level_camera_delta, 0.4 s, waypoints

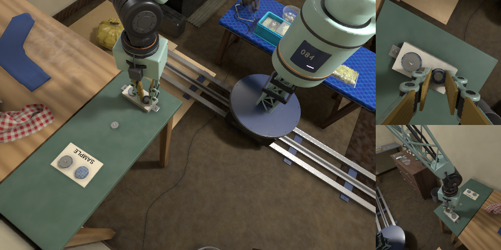R -67 665 415, 0 100 0, 97 0 -25, 28. Camera 712, 10 90 42, 99 -11 0

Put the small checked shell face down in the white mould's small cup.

R500506500500500500515
